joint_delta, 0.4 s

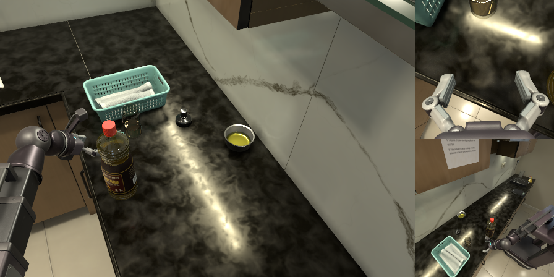R joints -69 79 57 -36 -59 55, 399 635 61, 66 31 -69, 42 -91 -1, 70. Torso joints 556. Camera 377 -68 805, 33 59 -74, 90 -44 5

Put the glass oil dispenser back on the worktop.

done
